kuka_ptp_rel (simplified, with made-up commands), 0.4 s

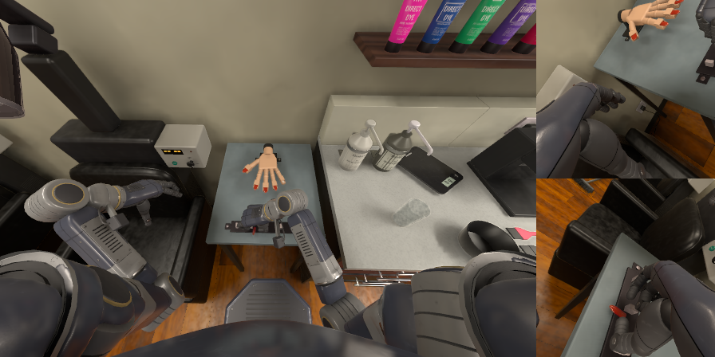R joints -70 8 45 100 26 -85 -57, 333 52 22, 0 1 -100, 9 100 1, 15, tips 17 25 106, 17 68 108, 7 44 74, -10 40 66, -21 39 60. L joints 54 16 -10 118 43 -115 -50, 359 329 152, 0 0 -100, -86 52 0, 96, tips 15 12 123, 21 -106 124, 4 -106 125, -12 -107 122, -28 -104 102. Torso joints 671. Base. Head 0 54. Camera 105 1 662, 58 0 -81, 0 -100 0

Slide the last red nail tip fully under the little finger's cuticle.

R: PTP_REL {A1 -1.19, A2 -1.59, A3 -0.51, A4 0.14, A5 -0.55, A6 3.30, A7 3.98}
R: GRIP(7.2)
R: SET_thumb({thumb_x 0.1, thumb_y 0.9, thumb_z -1.8})
R: SET_index({index_x 1.2, index_y -6.0, index_z -2.9})
R: SET_middle({middle_x 0.0, middle_y 0.0, middle_z -1.7})
R: SET_ring({ring_x 0.1, ring_y 0.1, ring_z -1.0})
R: SET_little({little_x -0.3, little_y 0.1, little_z -2.1})
